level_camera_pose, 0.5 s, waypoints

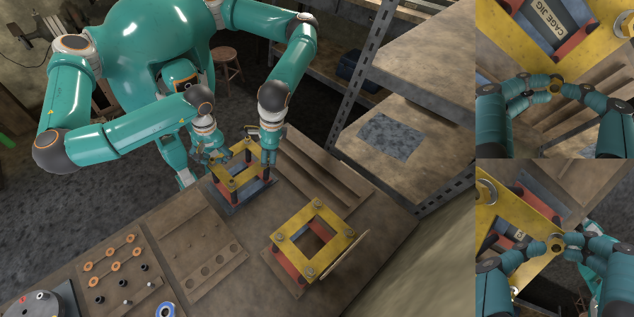R -103 569 418, 0 100 0, -98 0 19, 20, tips 0 -19 130, 12 18 131, -12 18 131. L 68 571 425, 1 100 -1, 14 1 99, 11, tips 0 16 129, 12 -13 131, -12 -11 130. Base. Camera 705, -4 80 60, 100 5 0
R474642354500600500402500519020t500500500i500500500m500500500 L517643356501600499514501599011t500500500i500500500m500500500 B500500500

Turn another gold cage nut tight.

R474642354500600500401500515011t500504498i500495499m500495499 L517643356500600499518501598023t500506500i500494500m500493500
